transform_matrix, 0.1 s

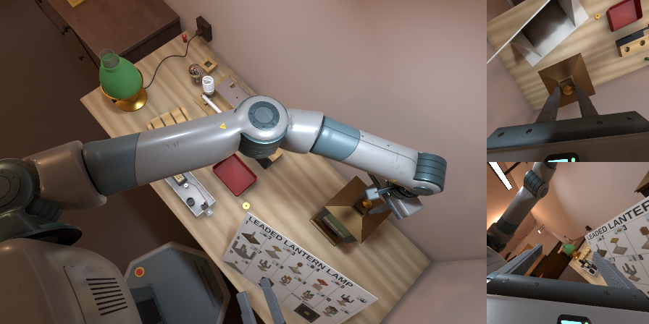R 366 -85 1093, 13 99 5, 51 -3 -86, 128. L 752 -34 1108, 0 0 -100, 1 100 0, 39. Base. Camera 334 -28 1927, 19 29 -94, 89 -46 3
right matrix: 0.850 0.510 0.133 0.366 -0.137 -0.029 0.990 -0.085 0.509 -0.860 0.046 1.093; gripper: 0.128
left matrix: -1.000 0.015 -0.002 0.752 0.015 1.000 0.002 -0.034 0.002 0.002 -1.000 1.108; gripper: 0.039
base: 0.000 0.000 0.000

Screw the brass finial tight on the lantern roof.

right matrix: 0.850 0.511 0.133 0.366 -0.136 -0.030 0.990 -0.085 0.510 -0.859 0.044 1.093
left matrix: -1.000 0.014 -0.003 0.729 0.014 1.000 0.001 -0.025 0.003 0.001 -1.000 1.140
